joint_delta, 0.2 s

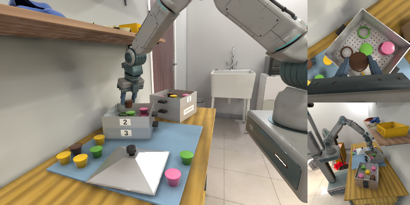R joints -9 45 -33 93 25 26 9, 671 -199 179, 32 -28 -90, -66 -75 0, 47. Torso joints 537. Camera 402 543 382, 18 -95 -27, -98 -18 -4

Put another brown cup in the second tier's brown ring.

R485569477396504555569499
